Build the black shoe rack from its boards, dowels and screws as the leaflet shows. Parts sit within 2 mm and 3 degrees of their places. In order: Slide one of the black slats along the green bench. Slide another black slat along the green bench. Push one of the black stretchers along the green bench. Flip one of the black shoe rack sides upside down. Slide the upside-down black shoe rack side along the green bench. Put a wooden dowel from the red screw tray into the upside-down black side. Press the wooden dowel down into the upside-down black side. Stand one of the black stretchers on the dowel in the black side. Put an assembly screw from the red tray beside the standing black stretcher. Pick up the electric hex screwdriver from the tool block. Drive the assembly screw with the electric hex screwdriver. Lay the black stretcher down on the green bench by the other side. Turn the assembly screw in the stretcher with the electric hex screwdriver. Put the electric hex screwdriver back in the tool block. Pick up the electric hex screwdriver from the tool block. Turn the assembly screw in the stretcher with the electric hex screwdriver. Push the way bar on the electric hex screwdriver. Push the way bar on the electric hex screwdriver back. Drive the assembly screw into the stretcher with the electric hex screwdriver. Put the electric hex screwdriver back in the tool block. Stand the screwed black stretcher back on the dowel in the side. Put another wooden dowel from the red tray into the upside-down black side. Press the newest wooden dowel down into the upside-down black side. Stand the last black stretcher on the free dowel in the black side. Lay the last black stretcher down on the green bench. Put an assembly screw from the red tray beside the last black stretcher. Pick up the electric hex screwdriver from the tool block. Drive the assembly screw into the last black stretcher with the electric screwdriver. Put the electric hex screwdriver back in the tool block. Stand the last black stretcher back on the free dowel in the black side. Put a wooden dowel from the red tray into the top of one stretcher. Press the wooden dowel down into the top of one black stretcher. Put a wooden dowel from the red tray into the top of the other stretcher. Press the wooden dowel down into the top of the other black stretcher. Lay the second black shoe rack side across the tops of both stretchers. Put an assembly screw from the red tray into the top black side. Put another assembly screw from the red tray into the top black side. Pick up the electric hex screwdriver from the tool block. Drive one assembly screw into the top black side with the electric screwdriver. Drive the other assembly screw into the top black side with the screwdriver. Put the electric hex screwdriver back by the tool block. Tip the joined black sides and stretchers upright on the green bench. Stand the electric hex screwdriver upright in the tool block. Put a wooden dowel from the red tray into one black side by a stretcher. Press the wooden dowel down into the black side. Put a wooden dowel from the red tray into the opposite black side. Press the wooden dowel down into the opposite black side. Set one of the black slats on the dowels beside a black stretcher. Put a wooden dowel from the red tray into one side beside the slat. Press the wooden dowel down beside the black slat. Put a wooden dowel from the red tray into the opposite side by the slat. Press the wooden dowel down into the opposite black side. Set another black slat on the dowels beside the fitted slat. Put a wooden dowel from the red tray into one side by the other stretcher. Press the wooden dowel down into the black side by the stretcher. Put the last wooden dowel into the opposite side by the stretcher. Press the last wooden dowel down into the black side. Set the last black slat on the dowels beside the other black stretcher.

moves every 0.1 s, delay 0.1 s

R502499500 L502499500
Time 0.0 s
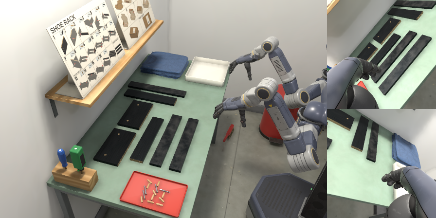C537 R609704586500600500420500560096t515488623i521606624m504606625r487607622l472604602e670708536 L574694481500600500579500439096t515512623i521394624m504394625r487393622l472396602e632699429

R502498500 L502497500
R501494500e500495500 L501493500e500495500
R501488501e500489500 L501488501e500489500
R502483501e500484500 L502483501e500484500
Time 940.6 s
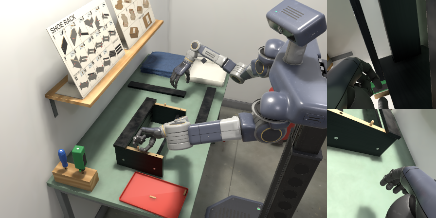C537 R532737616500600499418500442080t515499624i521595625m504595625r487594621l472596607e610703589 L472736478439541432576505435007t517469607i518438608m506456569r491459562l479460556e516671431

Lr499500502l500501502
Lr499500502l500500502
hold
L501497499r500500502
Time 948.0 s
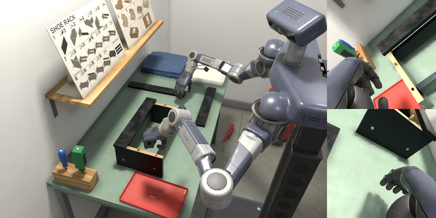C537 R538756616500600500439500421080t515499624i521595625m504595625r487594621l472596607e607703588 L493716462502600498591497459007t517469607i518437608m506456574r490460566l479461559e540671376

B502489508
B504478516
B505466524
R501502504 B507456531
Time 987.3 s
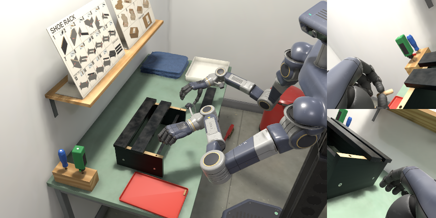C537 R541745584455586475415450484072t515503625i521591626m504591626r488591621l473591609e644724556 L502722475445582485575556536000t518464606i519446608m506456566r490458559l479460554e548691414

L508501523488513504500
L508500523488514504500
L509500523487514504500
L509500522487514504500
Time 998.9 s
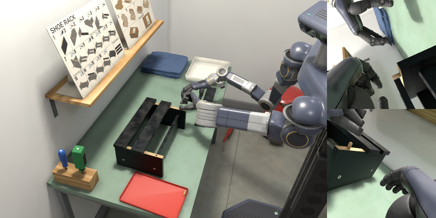C537 R544747587460589480410457490080t515499624i521594626m504594626r488595621l473596607e647725554 L525725551408532525474500403007t517469606i518437609m507457574r490459566l479461559e545662452

R514505507502507493500 L507493478504493495500
R513506508501507492500 L500504470505490492500
R513505508502507492500 L497509464506488490500e494510479
R514505507502508493500 L497509462507486489500e495512478
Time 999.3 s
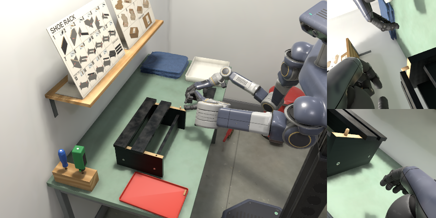C537 R551749591468594486405468499080t515499624i521594626m504594626r488595621l473596607e649726552 L529721541409537517484506402007t517469606i518437608m507457574r490459566l479461559e543661446

R515505507502508493500 L497509462507486490500e496514477
R515505507502507493500 L497509462507487490500e497512476
R514505508502507493500 L497510462507487490500e497511473
R513505508502507492500 L497510462506486490500e498511473
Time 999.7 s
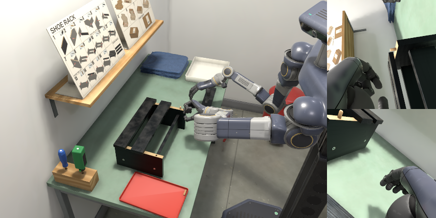C537 R558752595477597492403478509080t515499624i521594626m504594626r488595621l473596607e650727550 L527726524414551504506518402007t517469606i518438608m507457574r490459566l479461559e540666435

R513505507502507492500 L497510462506486489500e500513471
R514505508502507493500 L496509462507486489500e501511469
R514506507502507493500 L496509461507487490500e503509469
R514505507502507493500 L497510461506487490500e504508468
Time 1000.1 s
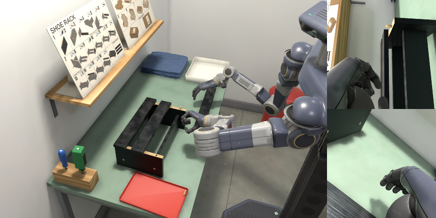C537 R564755599488599497403488520080t515499624i521594626m504594626r488595621l473596607e651728549 L526731507424565493529525408007t517469606i518437608m507457574r490459566l479461559e540671422

R513505507501506493500 L497510462506487489500e506508467
R511504506501505494500 L496510462507486489500e508508466
R508502505501504496500 L496509461507486490500e510507465
R505501502501503497500 L496509461506487490500e511503465
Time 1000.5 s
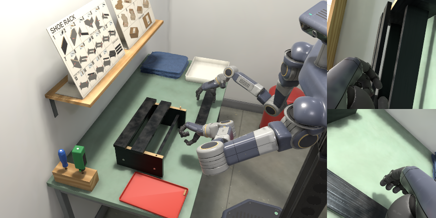C537 R569757603497600499404498529080t515499624i521594626m504594626r488595621l473596607e651728548 L524736490438577487551527419007t517469606i518437608m507457574r490459566l479461559e543674407

R503500501 L496510461506487489500e513501465
L496510461507487489500e516501465
L496510461507487490500e518500465
L496509461506487490500
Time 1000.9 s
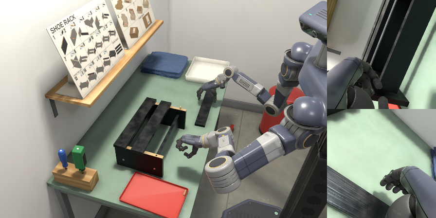C537 R571758604500600500405500531080t515499624i521594626m504594626r488595621l473596607e651728548 L523741473454587484571525434007t517469606i518437608m507457574r490459566l479461559e549675391

L496510461506486489500
L496510461507486489500e522496470
L496510461507487490500e522492472
L496510461507487490500
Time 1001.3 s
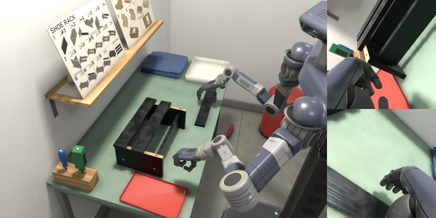C537 R571758604500600500405500531080t515499624i521594626m504594626r488595621l473596607e651728548 L522746456472595486586518452007t517469606i518437608m507457574r490459566l479461559e559675376

L496510461507487489500
L496510461506487489500
L496508464505488491500e517488484
L497507470505490492500e513488488
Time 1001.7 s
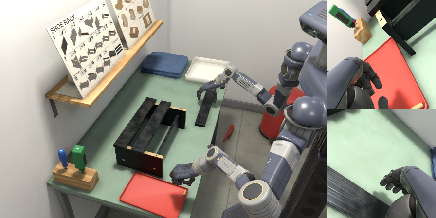C537 R571757603500600500405500531080t515499624i521594626m504594626r488595621l473596607e651728548 L520751439490599492596507472007t517469606i518438608m507457574r490459566l479461559e569671365

L498505478504493494500e509490492
L499503485502495497500
L500501493501498498500
hold
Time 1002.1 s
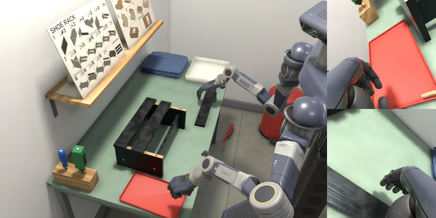C537 R571757603500600500405500531080t515499624i521594626m504594626r488595621l473596607e651728548 L519753429500600498599500484007t517469606i518437608m507457574r490459566l479461559e574667361

L501500500
hold
Li500499500
Lt512494503i499493503m499500505r500501501
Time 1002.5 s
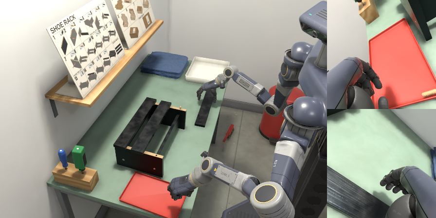C537 R571758603500600500405500531080t515499624i521594626m504594626r488595621l473596607e651728548 L519754429501600498599499484007t517469606i518438608m507457574r490459566l479461559e574667361

Lt534478500i498465510m498489532r500502515l501502505
Lt545461489i501440502m496446551r496477547l497493529
Lt535449475i507436489m498402529r493425548l487458544
Lt509447467i508458483m500402495r492396513l478423524
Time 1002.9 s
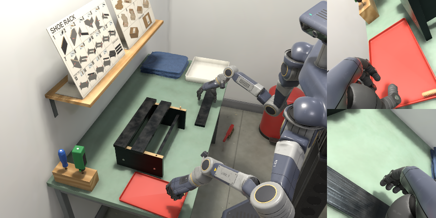C537 R571757603500600500405500531080t515499624i521594626m504594626r488595621l473596607e651728548 L519754429501600498599499484011t550450608i516403618m504445608r490461586l481462569e574667361

Lt495463473i508481488m502441476r496419485l484425497
Lt490482486i504494495m501489492r500472486l494461487
Lt492498500i499507508m500509506r501498498l499488491
Lt494513510i492537524m499547519r501522513l500505503
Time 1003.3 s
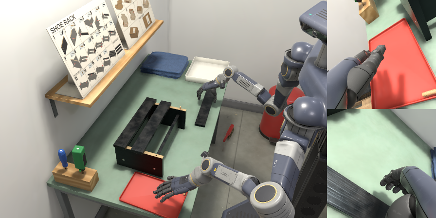C537 R571758603500600500405500531080t515499624i521594626m504594626r488595621l473596607e651728548 L519754429501600498599499484027t561398573i525361601m504351608r483360602l459383591e574667361

Lt489529514i491569526m500588496r504570510l507539514
Lt479541509i495574515m502588465r506593475l516573495
Lt470544498i499555501m503554449r506571451l516569467
Lt475532495i501526496m502517465r503528454l505539460
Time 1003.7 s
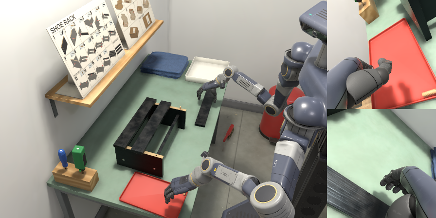C537 R571758603500600500405500531080t515499624i521594626m504594626r488595621l473596607e651728548 L519754429501600498599499484000t546423587i516423629m504440610r487432613l472423603e574667361

Lt485518497i500508498l505509475
Lt495505498i500502499m500501496r500500494l504500493
L501500500t498502498i500504499m500500499l502500495
L502505500l501499496
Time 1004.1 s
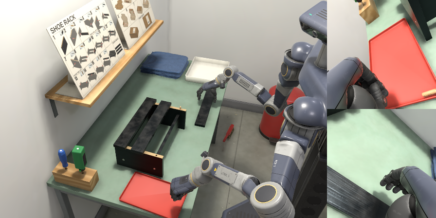C537 R571757603500600500405500531080t515499624i521594626m504594626r488595621l473596607e651728548 L519754429501600498599499484000t522455582i517449625m506457575r490460567l477462563e574667361

L503511501i501504499
L504517502501499501500i500501500
L504521502502499501500
L504521501e503518503
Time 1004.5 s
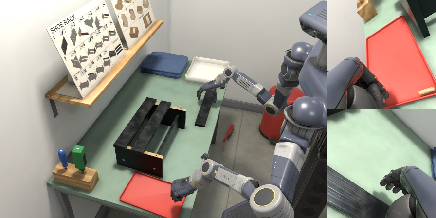C537 R571758603500600500405500531080t515499624i521594626m504594626r488595621l473596607e651728548 L520758429500600498599500484000t521455580i517453624m506456575r490460567l478461560e575672361

L504519501e502515503
L503514501e502513503
L502508500e501507502
L502503499e501503501
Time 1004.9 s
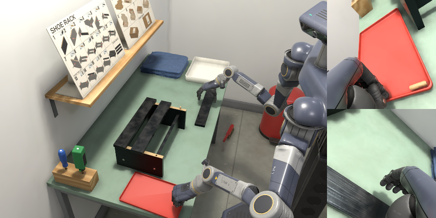C537 R571758603500600500405500531080t515499624i521594626m504594626r488595621l473596607e651728549 L521767430500600500599500485000t521456580i517453624m506456575r490460567l478461559e577679362

L504501499e502501499
L509500497e506500496
L514499495e511501494
L516499493e513500493
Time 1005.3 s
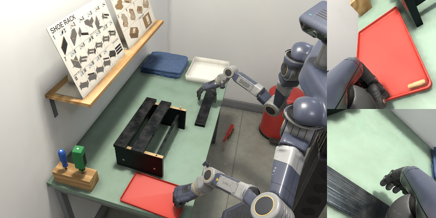C537 R571758603500600500405500531080t515499624i521594626m504594626r488595621l473596607e651728548 L523768429500600500599500485000t521456580i517453624m506456575r490460567l478461559e578679361

L515499494e512500494
L509499496e507499496
L504498499e501499499
L500495500e498496499
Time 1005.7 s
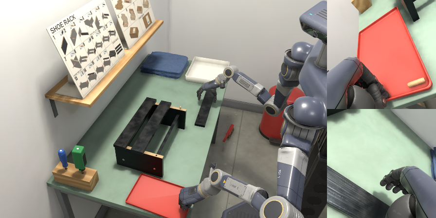C537 R571757603500600500405500531080t515499624i521594626m504594626r488595621l473596607e651728548 L529767427500600500599500485000t521456580i517453624m506456575r490460567l478461559e584680359

L499492502e496495500
L501489506e494494501
L503488510e493496502
L504489514e492501504
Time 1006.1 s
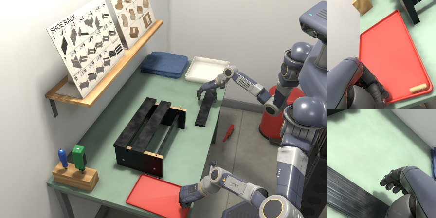C537 R571757603500600500405500531080t515499624i521594626m504594626r488595621l473596607e651728549 L528764428500600500599500485000t521456580i517453624m506456575r490460567l478461559e582678359

L505490517e491504506
L505492514e493504505
L504495510e494502504
L503497504e497501502
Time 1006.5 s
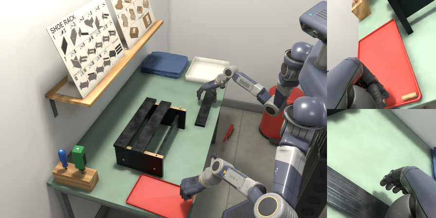C537 R571758603500600500405500531080t515499624i521594626m504594626r488595621l473596607e651728549 L530760434500600500599500485000t521456580i517453624m506456575r490460567l478461559e579679361

Le499500501
hold
L500500500
L501501501
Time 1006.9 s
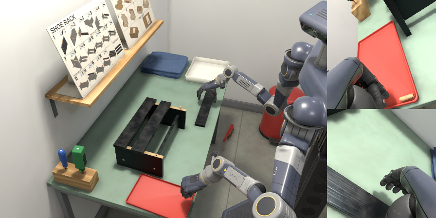C537 R571757603500600500405500531080t515499624i521594626m504594626r488595621l473596607e651728548 L531759435500600500599500485000t521456580i517453624m506456575r490460567l478461559e579679361

L503502504
L506504506
L509507509501500500500
L510508511
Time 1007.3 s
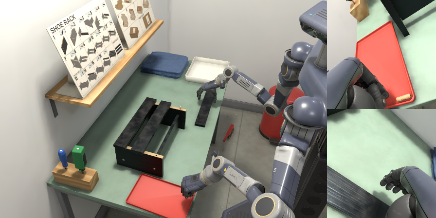C537 R571758603500600500405500531080t515499624i521594626m504594626r488595621l473596607e651728548 L532761437500600500599500485000t521456580i517453624m506456575r490460567l478461559e578681362

L508508509
L505508505
L502506502
L501504500
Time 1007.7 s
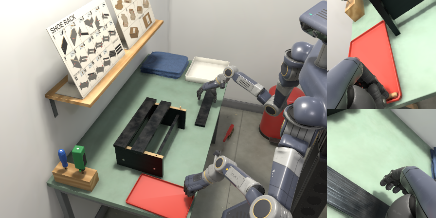C537 R571758603500600500405500531080t515499624i521594626m504594626r488595621l473596607e651728548 L535764441500600500599500485000t521456580i517453624m506456575r490460567l478461559e579686364

hold
L501500500
hold
hold
hold
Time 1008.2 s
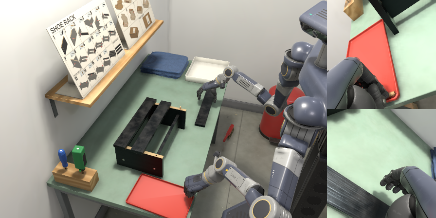C537 R571758603500600500405500531080t515499624i521594626m504594626r488595621l473596607e651728548 L535766441500600500599500485000t521456580i517453624m506456575r490460567l478461559e579687364

hold
hold
hold
L501500500
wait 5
L501500500
L500501500
L498500501
L497500502
L496500502
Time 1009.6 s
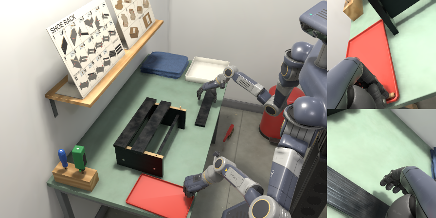C537 R571758603500600500405500531080t515499624i521594626m504594626r488595621l473596607e651728548 L534766442500600500599500485000t521456580i517453624m506456575r490460567l478461559e579687365

L496500501
L497501501
L498501501
L498501501
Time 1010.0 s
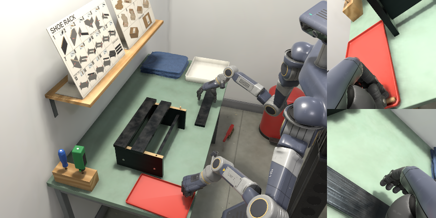C537 R571758603500600500405500531080t515499624i521594626m504594626r488595621l473596607e651728548 L532767442500600500599500485000t521456580i517453624m506456575r490460567l478461559e577688366

hold
hold
hold
L501497500
L502494500
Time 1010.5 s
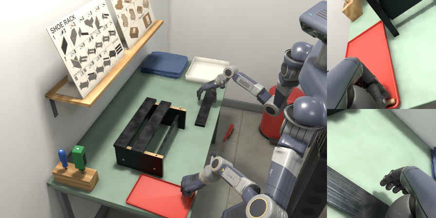C537 R571758603500600500405500531080t515499624i521594626m504594626r488595621l473596607e651728548 L531767442500600500599500485000t521456580i517453624m506456575r490460567l478461559e577688366

L504494498
L506497497
L507499497
L508499497
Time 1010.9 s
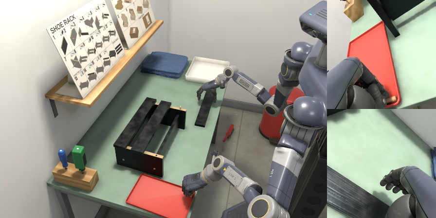C537 R571758603500600500405500531080t515499624i521594626m504594626r488595621l473596607e651728548 L533765442500600500599500485000t521456580i517453624m506456575r490460567l478461559e578687365

L506501497
L504503498
L502503499
L501502500
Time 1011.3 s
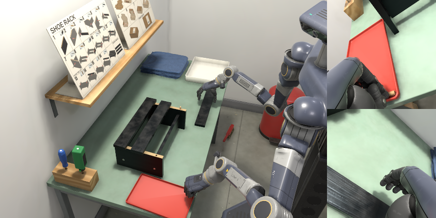C537 R571758603500600500405500531080t515499624i521594626m504594626r488595621l473596607e651728548 L535766441500600500599500485000t521456580i517453624m506456575r490460567l478461559e580687364

hold
L501501500
hold
Li500498501
hold
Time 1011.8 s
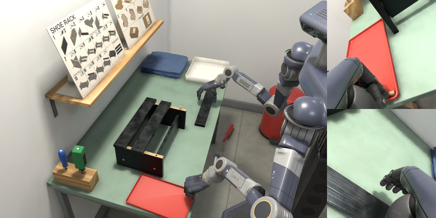C537 R571757603500600500405500531080t515499624i521594626m504594626r488595621l473596607e651728548 L535766441500600500599500485000t521456580i517453624m506456575r490460567l478461559e580688364

L500501501
L499501501i499498501
L498501502
L496501502
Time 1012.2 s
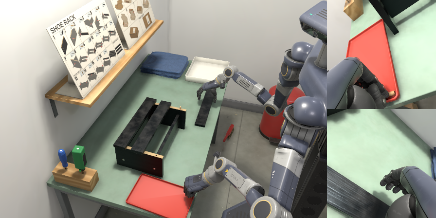C537 R571758603500600500405500531080t515499624i521594626m504594626r488595621l473596607e651728548 L534766441500600500599500485000t521456580i517452625m506456575r490460567l478461559e579688364

L496500501
L496500501
L496499502
L496499502
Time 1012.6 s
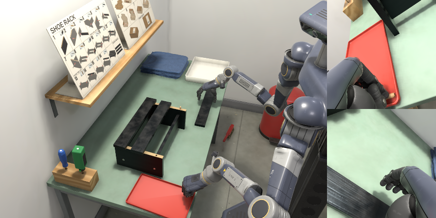C537 R571758603500600500405500531080t515499624i521594626m504594626r488595621l473596607e651728548 L532766442500600500599500485000t521456580i517452624m506456575r490460567l478461559e578688365

L497497501
L499495500i500499500
L501495500
L502496499
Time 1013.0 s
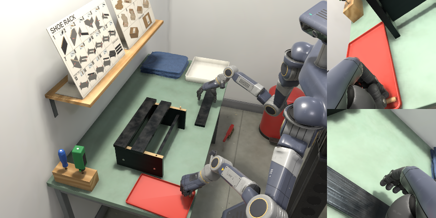C537 R571758603500600500405500531080t515499624i521594626m504594626r488595621l473596607e651728548 L531765443500600500599500485000t521456580i517453624m506456575r490460567l478461559e577688366

L502497499i500498501
Li500498501
hold
hold
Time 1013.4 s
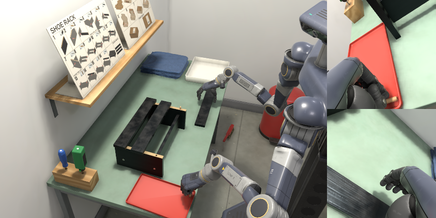C537 R571758603500600500405500531080t515499624i521594626m504594626r488595621l473596607e651728548 L531764442500600500599500485000t521456580i518453624m506456575r490460567l478461559e577687366

L504500499
L507500497e501498499
L508501497
L507501497499500501500
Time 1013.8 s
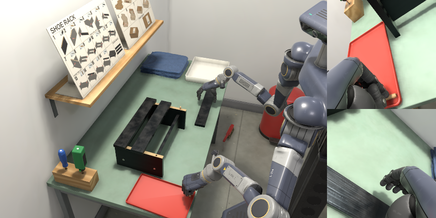C537 R571758603500600500405500531080t515499624i521594626m504594626r488595621l473596607e651728548 L533765442500600500599500485000t521456580i518452625m506456575r490460567l478461559e578687365

L505502498
L503504499500500500500
L501504500
L501503500
